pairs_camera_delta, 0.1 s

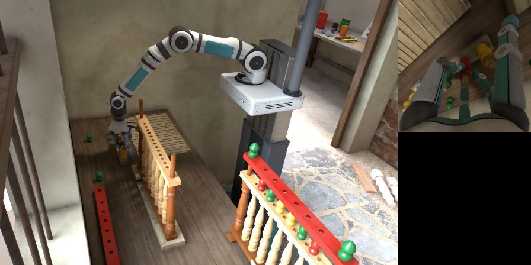R -399 60 1641, -7 85 52, -92 15 -36, 15, tips 0 -14 144, 97 -32 142, 10 13 145, -10 13 145, -99 -32 140. Base. Camera 1004, 7 -85 -52

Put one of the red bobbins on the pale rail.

position x=+0 y=-4 z=-1 grip=-15 thumb thumb_x=+0 thumb_y=+26 thumb_z=-19 index index_x=+3 index_y=-1 index_z=-2 middle middle_x=-16 middle_y=-21 middle_z=-18 ring ring_x=+16 ring_y=-21 ring_z=-18 little little_x=+5 little_y=+2 little_z=+3
